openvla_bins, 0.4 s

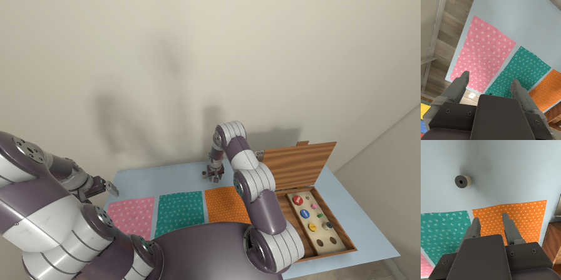R 30 240 885, 1 70 71, 98 -15 14, 50. L -451 246 587, -1 69 73, 89 -33 32, 94. Base. Camera 929, 0 -69 -72

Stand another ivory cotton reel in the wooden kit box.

87 101 162 128 125 126 136 128 128 128 128 128 128 255 128 128 128
